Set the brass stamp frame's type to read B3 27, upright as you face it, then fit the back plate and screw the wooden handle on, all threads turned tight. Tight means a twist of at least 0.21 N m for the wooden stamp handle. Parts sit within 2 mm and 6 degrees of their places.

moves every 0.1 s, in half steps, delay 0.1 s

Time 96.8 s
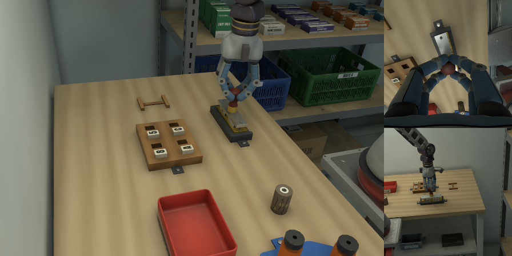C534 R534600438500600500600500493000t520494645i518509646m482510646r482490647e590470402

R500502500500528500500m500498499r500504498
Rm500499499r500503499
Rt499498501i500499500m500499500
Rt499497501r500502499
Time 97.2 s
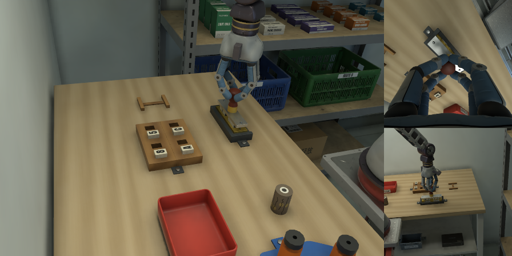C534 R534600438500600500593500463000t520494645i518509646m482511646r482490647e590470402

R500502500500496500500t499495501i500502500m500502500r500499499
R500502500500490500500t499490502i500507500m500506500r500494500
R500502500500478500500t499487501i500511500m500509500r500491500
R500500500500464500500t499490501i500511501m500509501r500491501
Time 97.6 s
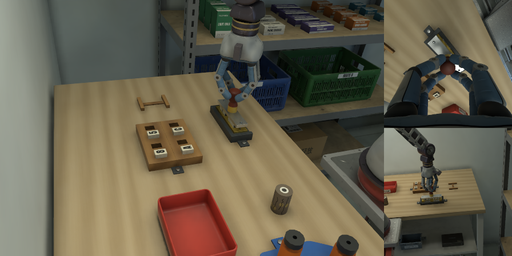C534 R534600438500600500594500467009t519487646i518512646m482514646r482487646e590470402

R500500500500432500500r500493500
R498500501502404499500i500503500m500502500r500497500
R498500501502390499500
R500500500500386500500
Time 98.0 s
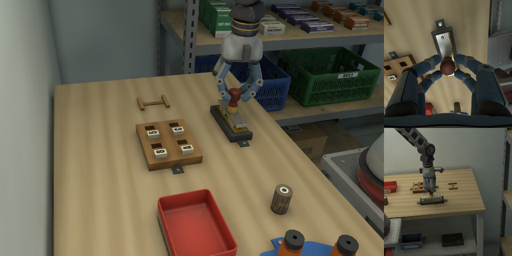C534 R534600438500600500598500520025t518479647i518521647m482521647r482479647e590470402

R500500500500384500500
R500500500500386500500
R500500500500386500500
R500500500500386500500
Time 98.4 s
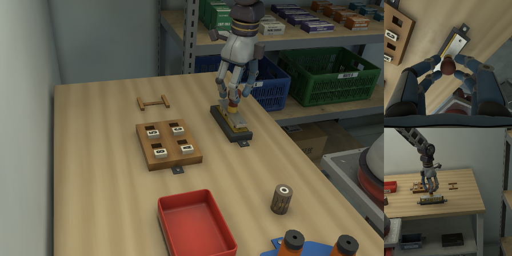C534 R534600438500600500553500585025t518479647i518521646m482520646r482479647e590470402

R500500500500386500500
R500500500500386500500
R500500500500386500500
R500500500500386500500
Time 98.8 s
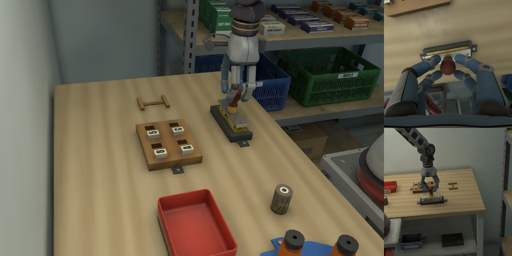C534 R534600438500600500474500597025t518479647i518521646m482520646r482479647e590470402

R500500500500384500500
R500500500500384500500
R500500500500386500500
R500500500500386500500
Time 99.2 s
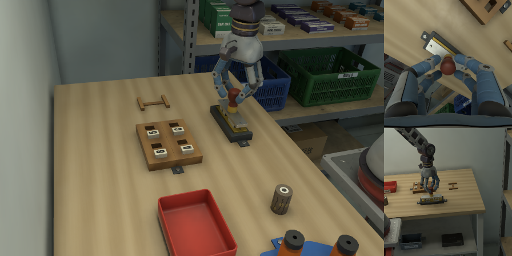C534 R534600438500600500411500546025t518479647i518521646m482520646r482479647e590470402

R500500500500386500500
R500500500500386500500
R500500500502386499500
R500500500502386499500
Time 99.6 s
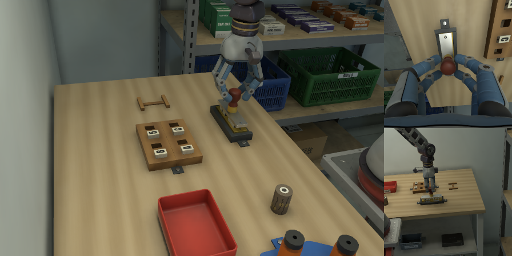C534 R534600438500600500405500467025t518479647i518521646m482520646r482479647e590470402

R500500500500386500500
R500500500500386500500
R500500500500386500500
R500500500500384500500
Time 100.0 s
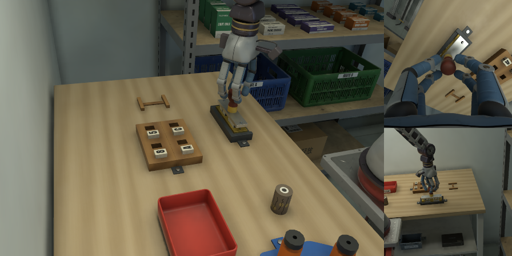C534 R534600438500600500459500409025t518479647i518521646m482520646r482479647e590470402

R500500500500384500500
R500500500502386499500
R500500500502386499500
R500500500500394500500
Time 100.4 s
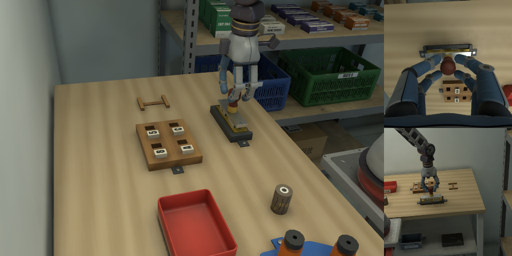C534 R534600438500600500539500408025t518479647i518521646m482520646r482479647e590470402

R500500500500432500500
R500500500500472500500
hold
hold
